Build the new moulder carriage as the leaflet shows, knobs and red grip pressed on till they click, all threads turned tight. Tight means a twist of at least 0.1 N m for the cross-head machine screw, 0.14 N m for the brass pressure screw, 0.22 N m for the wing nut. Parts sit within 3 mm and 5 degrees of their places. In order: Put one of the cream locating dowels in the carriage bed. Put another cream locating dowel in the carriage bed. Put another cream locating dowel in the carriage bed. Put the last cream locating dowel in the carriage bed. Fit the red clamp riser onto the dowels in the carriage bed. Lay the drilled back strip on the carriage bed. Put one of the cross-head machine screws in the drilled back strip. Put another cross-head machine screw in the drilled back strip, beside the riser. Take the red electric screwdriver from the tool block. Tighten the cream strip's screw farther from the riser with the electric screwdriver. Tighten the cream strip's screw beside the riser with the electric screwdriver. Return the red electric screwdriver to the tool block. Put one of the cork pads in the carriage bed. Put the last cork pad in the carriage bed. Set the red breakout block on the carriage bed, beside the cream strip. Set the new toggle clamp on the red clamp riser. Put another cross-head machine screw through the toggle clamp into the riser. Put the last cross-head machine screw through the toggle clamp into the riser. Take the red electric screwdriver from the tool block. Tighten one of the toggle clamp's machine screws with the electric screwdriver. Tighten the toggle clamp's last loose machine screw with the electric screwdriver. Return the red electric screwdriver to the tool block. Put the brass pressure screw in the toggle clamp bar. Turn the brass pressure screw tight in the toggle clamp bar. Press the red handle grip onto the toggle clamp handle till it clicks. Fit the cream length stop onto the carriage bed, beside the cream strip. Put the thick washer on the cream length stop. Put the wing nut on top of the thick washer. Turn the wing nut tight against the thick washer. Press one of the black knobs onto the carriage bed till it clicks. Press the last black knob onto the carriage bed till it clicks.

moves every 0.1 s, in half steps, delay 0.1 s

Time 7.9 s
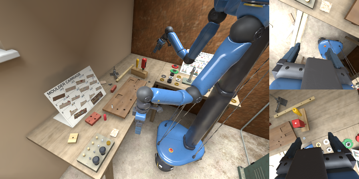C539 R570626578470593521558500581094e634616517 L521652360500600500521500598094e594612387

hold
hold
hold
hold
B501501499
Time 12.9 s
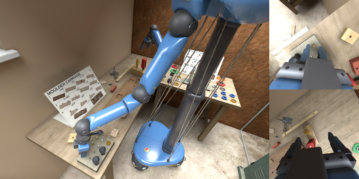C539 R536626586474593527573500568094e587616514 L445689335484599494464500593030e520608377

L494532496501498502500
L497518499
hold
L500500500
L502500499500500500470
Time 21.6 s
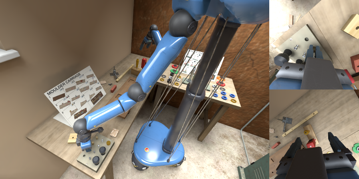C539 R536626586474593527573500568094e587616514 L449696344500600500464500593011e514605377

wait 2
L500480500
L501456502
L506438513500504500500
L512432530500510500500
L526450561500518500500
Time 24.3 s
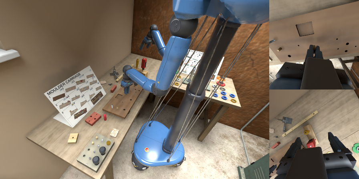C539 R536626586474593528573500568094e587616514 L500682467500600500572501569010e550617405

L550502618502534499500
L550502618502532499500
L548504615502530499500
L537516587502524499500
L523526555502516499500
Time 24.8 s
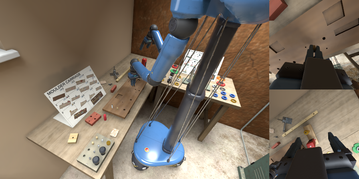C539 R536626586474593528573500568094e587616514 L513683499500600500589500545010e544612426

L512518528
L504504507500502500500
hold
hold
L500508500
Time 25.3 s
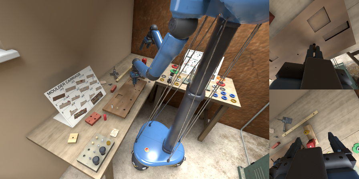C539 R536626586474593527573500568094e587616514 L516687506500600500592500538010e543610433

L501518502
L501520502
L500520500
L500522500
L499520498
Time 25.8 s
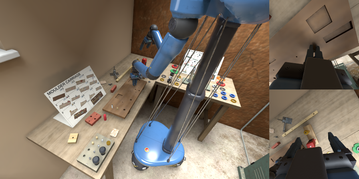C539 R536626586474593527573500568094e587616514 L516691507500600500592500538010e542609435

L499512498
hold
hold
hold
L500506500500500500514
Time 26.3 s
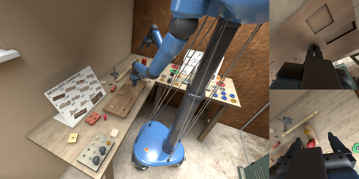C539 R537626586474593528573500568094e587616514 L516694507500600500592500538010e542608436

hold
hold
hold
hold
L500502500
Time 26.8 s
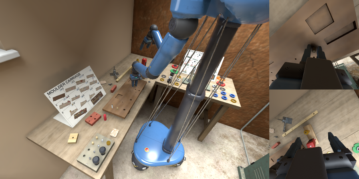C539 R536626586474593527573500568094e587616514 L516694507500600500592500538024e542608436

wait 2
L500478500
L496458493500498500506
L480460452500486500500
L462470407500474500500
L454480385500468500500
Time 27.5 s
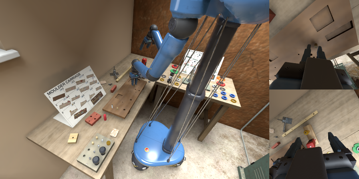C539 R536626587474593527573500568094e587616514 L514687502500600500591500542024e543611429

L451484379500466500500
L452490381500466500500
L452496381498466501500
L452500381498464501500
L451502379498464501500
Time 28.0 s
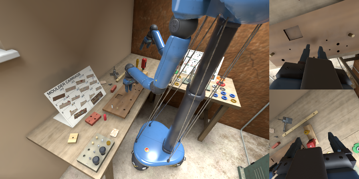C539 R536626586474593527573500568094e587616514 L501683470500600501573499568030e549617406

L451504379498466501500
L450504377498466501500
L450504377498464501500
L451504379498464501500
L450504382498466501500
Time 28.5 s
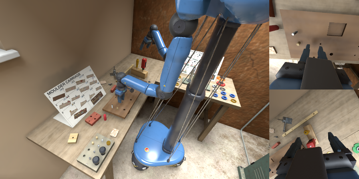C539 R536626586474593527573500568094e587616514 L487684437500600501546499589030e557618397

L451504379497466499500
L450502377497464499500
L450502377498464501500
L451504379498466501500
L451504379496466502500
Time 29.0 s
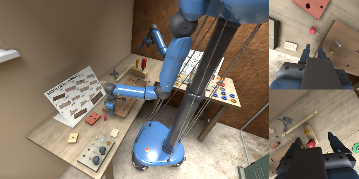C539 R536626586474593527573500568094e587616514 L475685407500600501518499598030e553618398

L450502377496466502500
L451502379497464499500
L451502379497464499500
L450502382498466501500
L457502396498470501500
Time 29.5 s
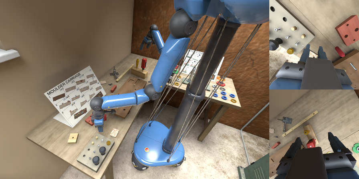C539 R536626586474593527573500568094e587616514 L460686371500600500481500598030e536615392

L467500416498476501500
L481498453
L495498485498496501500
hold
L500498500500500500500
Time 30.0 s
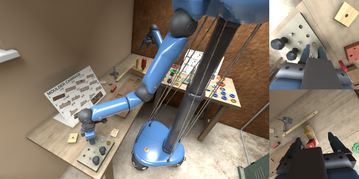C539 R536626586474593528573500568094e587616514 L453687353500600500464500593030e525611385

hold
L500502500
L500516500
L500532500
L500538500
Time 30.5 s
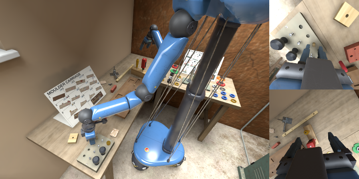C539 R536626586474593527573500568094e587616514 L453688353500600500464500593030e524611384

L500534500
L499518498
L499506498
L500500500
L501498502500500500470
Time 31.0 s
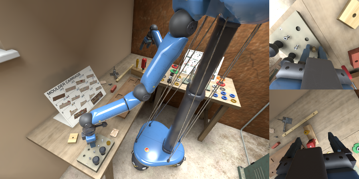C539 R536626586474593527573500568094e587616514 L453695353500600500464500593030e522610383

hold
L500500500
hold
hold
hold
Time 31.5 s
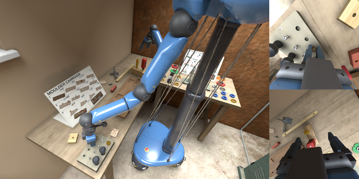C539 R536626586474593527573500568094e587616514 L453695353500600500464500593012e522610383

hold
hold
L500480500
L501456502
L507436514500506500500
L516430532499514498500
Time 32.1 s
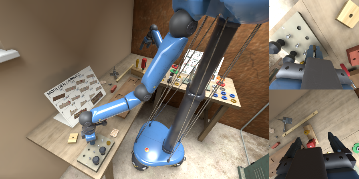C539 R536626586474593528573500568094e587616514 L453691353499600500464500593010e524611384

L531450563499526498500
L545478594502536499500
L554496612502542499500
L556502617500544500500
L557504619502544499500
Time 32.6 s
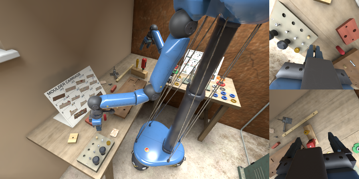C539 R536626586474593528573500568094e587616514 L462680373500600500491500600010e539616394

L558504621502544499500
L558506621502544499500
L557506619502546499500
L557504619502546499500
L558504621502544499500
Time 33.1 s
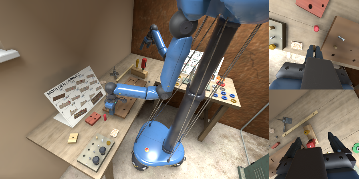C539 R536626586474593528573500568094e587616514 L478681406500600499532501595010e557618398

L558504621502544499500
L557504619502544499500
L555504620502544499500
L556504622502544499500
L558504621502544499500
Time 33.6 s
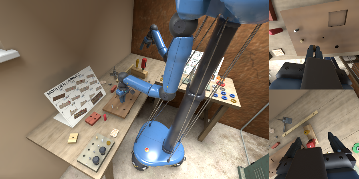C539 R536626586474593528573500568094e587616514 L493682439499600499568501573010e560618395

L558504621502546499500
L558504621501546497500
L558502621501544497500
L558502621502544499500
L555506615502542499500
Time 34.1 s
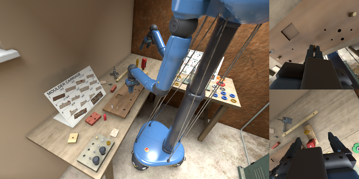C539 R536626586474593528573500568094e587616514 L509683472499600499592501538010e551617405

L543516590502534499500
L529524559501522497500
L514518529502512499500
L504506507
hold
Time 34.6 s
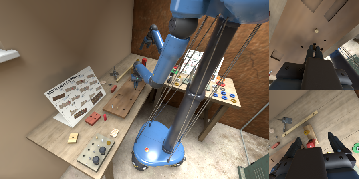C539 R536626587474593527573500568094e587616514 L519687493500600500599500512010e547615419

hold
L501508502
L502516504
L502520504
L501522502
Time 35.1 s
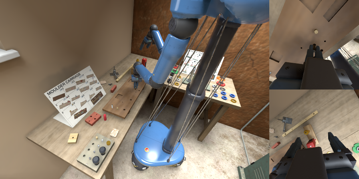C539 R536626586474593527573500568094e587616514 L519689493500600500599500512010e547615420

L500522500
L501520497
hold
L500506500
hold
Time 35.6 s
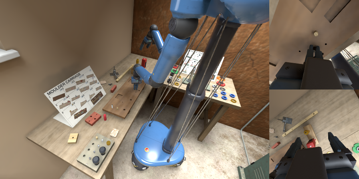C539 R536626586474593528573500568094e587616514 L519693493500600500599500512010e547614421

hold
L500506500499500498514
hold
hold
hold
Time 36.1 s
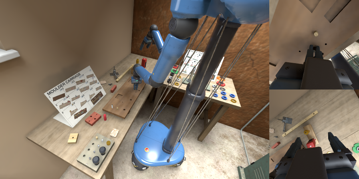C539 R536626586474593527573500568094e587616514 L519693493500600500599500512010e546614421

L500500500
hold
hold
hold
L500478500
L496456493500496500506
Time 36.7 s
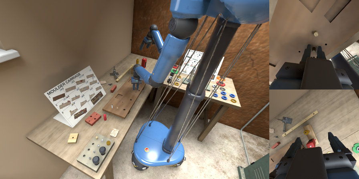C539 R536626586474593527573500568094e587616514 L519693493500600500599500512024e546614421

L478458455500484500500
L459472413500472500500
L451480393500464500500
L448484387500462500500
L446492388500462500500
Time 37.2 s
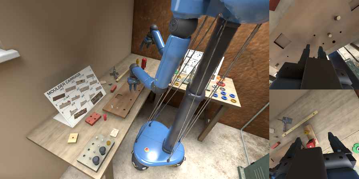C539 R536626586474593527573500568094e587616514 L510684475500600501594499534030e550617408

L446498388498462501500
L446502388498460501500
L446502388498460501500
L446504386498462501500
L447504385498462501500
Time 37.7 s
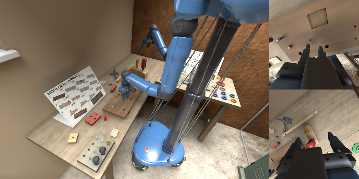C539 R536626586474593527573500568094e587616514 L496684444501600501576499565030e558618396

L447504385498462501500
L447504385498462501500
L446504386496460502500
L446504386496460502500
L446504386498462501500
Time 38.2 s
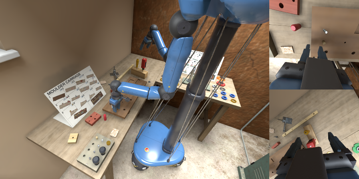C539 R536626586474593527573500568094e587616514 L481685413500600501547499588030e559618397

L446504386498462501500
L447504385497462499500
L447502385497462499500
L446502386498462501500
L447502390498462501500
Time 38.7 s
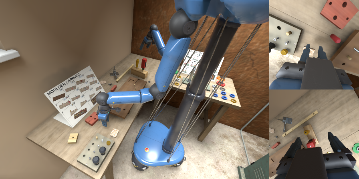C539 R536626586474593527573500568094e587616514 L466686382500600501513499599030e545617396

L456502403498466501500
L464502424498474501500
L480500456498486501500
hold
hold
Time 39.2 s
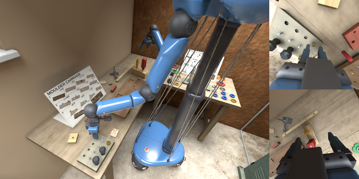C539 R536626586474593528573500568094e587616514 L457687362500600501490499599030e531614389

hold
hold
hold
L499518498
L499534498
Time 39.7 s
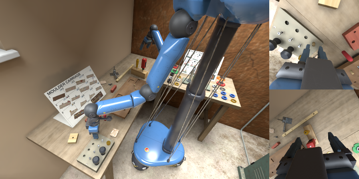C539 R536626586474593527573500568094e587616514 L457687363500600500490500599030e531614389

L499538498
L499534498497498499500
L499520498
L500506500500500500500
hold
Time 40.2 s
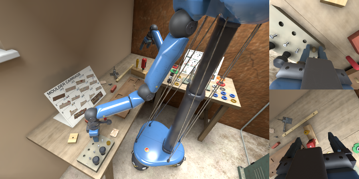C539 R536626586474593527573500568094e587616514 L457696362500600499489501599030e528613388

L500500500500500500470
hold
hold
hold
hold
hold
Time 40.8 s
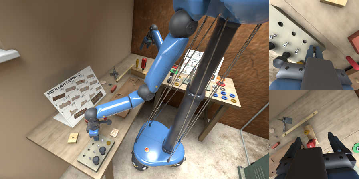C539 R536626586474593527573500568094e587616514 L457696362500600500489500599011e528613388

hold
hold
L500478500
L505460506500502500500
L525466541500510500500
L545478581500518500500
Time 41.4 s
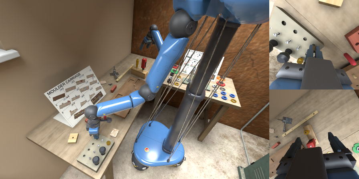C539 R536626586474593528573500568094e587616514 L457690364500600499491501600011e530614389

L558484603500524500500
L562486610502526499500
L563490614502526499500
L564494611502526499500
L564498611502526499500
